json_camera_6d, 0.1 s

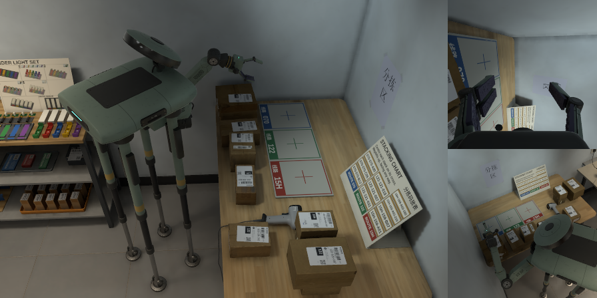R 175 -420 2074, 93 23 28, 36 -70 -62, 98. Base. Camera 1438, -1 -73 -69
{"arm": {"position": [0.175, -0.420, 2.074], "rotation": [-0.053, -0.677, 0.734, 0.362, -0.698, -0.618], "gripper": 0.098}, "base": [0.000, 0.000, 0.000]}

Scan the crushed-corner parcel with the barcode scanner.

{"arm": {"position": [0.182, -0.411, 2.088], "rotation": [-0.065, -0.676, 0.734, 0.517, -0.652, -0.555], "gripper": 0.063}, "base": [0.000, 0.000, 0.000]}
